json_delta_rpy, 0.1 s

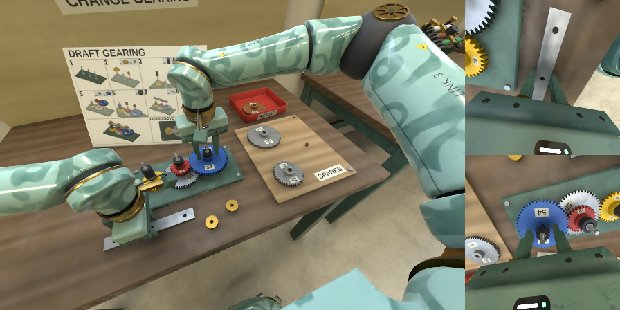R 531 -70 72, -1 0 -100, -2 100 0, 39. L 407 108 4, 1 0 -100, -100 -2 -1, 28. Base. Camera 218 -27 412, 62 -23 -75, -35 -94 0

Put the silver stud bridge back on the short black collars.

{"left": {"position": {"x": -0.4, "y": 0.4, "z": -0.4}, "grip": 0.16}}
